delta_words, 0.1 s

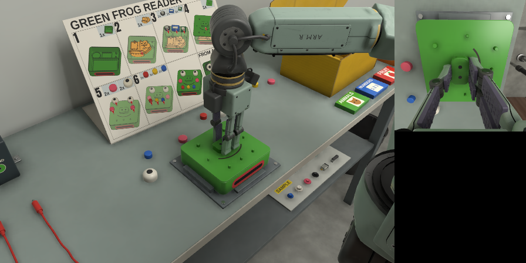R 53 483 557, 0 100 0, 66 0 -75, 27. Camera 555, -1 64 77, 100 1 0

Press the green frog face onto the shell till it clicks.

R down 11 tipaway 0 close 12
